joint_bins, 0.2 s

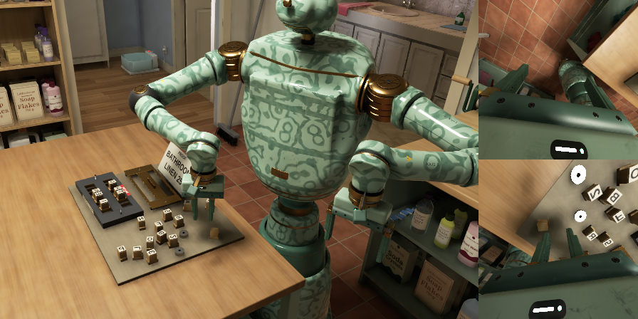R joints 79 30 -92 109 104 -103 79, 405 -94 79, 0 -1 -100, 56 -83 0, 32. L joints 77 70 -71 121 123 -116 89, 396 322 182, 0 0 -100, 0 -100 0, 110. Torso joints 349. Base. Camera 1166 506 799, -73 -47 -49, -56 83 4

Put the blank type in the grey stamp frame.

127 115 124 121 125 130 142 74 128 128 128 128 128 128 128 255 128 128 128 128
